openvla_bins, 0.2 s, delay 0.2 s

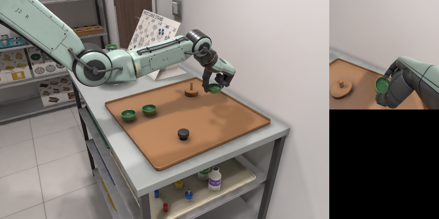R 199 -91 1063, -5 71 71, 92 -24 31, 30, tips 19 22 148, 20 89 150, 8 54 76, -14 51 68. Base. Camera 562, -3 -86 -51

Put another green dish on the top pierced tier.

99 111 143 127 124 124 33 129 126 128 128 128 128 128 128 128 128 128 128 128 128 128
